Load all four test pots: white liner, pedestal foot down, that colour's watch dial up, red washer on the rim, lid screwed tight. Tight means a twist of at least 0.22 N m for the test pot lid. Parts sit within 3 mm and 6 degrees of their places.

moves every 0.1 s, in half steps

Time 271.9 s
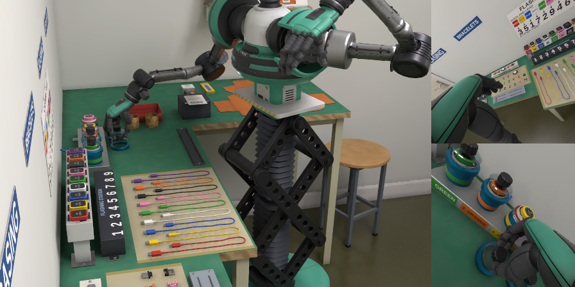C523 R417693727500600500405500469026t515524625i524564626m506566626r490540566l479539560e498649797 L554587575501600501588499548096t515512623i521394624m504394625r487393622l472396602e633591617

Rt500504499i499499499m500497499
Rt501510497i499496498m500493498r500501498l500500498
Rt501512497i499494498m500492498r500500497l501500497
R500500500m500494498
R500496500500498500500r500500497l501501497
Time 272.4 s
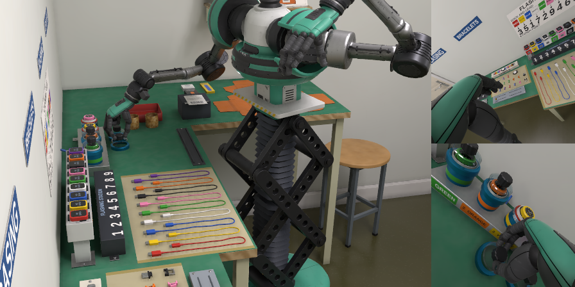C523 R417694727500600500405500469024t515526624i524564625m506565625r490540564l479539557e498649797 L554587575501600501588499548096t515512623i521394624m504394625r487393622l472396602e633591617

R500478500500490500500r500500497
R500458500500482500500t501512497l500500498
R498452500500472500500r500500497l500500498e477464530
R498456500500466500500t501513497i499494498l500500498e475458532
R496458500498462500500t501514497i498493498m499493498r500501497l500501498
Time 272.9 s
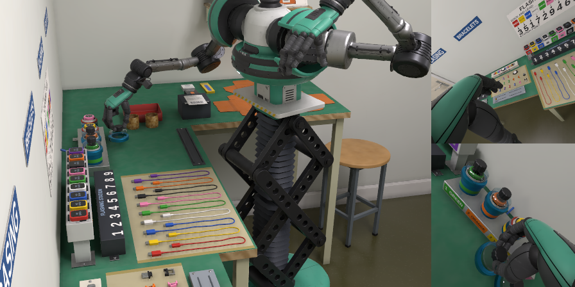C523 R417684727500600501414500449023t515526624i524564625m507565625r490540559l479540554e494643802 L554587575501600501588499548096t515512623i521394624m504394625r487393622l472396602e633591617

R494458501498462500500t501516496i498492498m499492497l500501498
R492458499500460500500t502517496r500501498
R488458499500460500500r500501499l500501498
R484460496500460498500i499491497
R482462496498462498500
